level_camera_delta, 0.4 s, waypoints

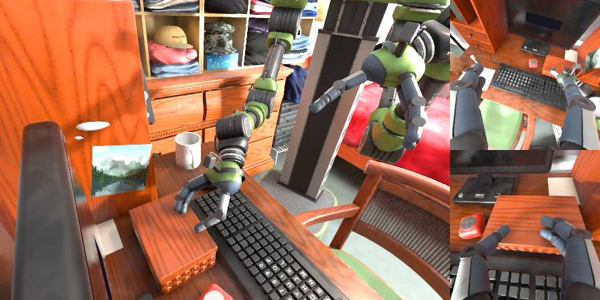R -46 418 355, -61 57 -55, -67 -1 74, 50, tips 0 -34 146, 12 33 147, -12 33 147. L 234 158 349, -52 62 -59, -75 0 67, 126, tips 0 75 145, 12 -74 147, -12 -74 147. Camera 510, 4 56 83, 100 -7 0

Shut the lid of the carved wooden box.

R501505500500500500501t500500500i500500500m500500500 L500500500500500500500
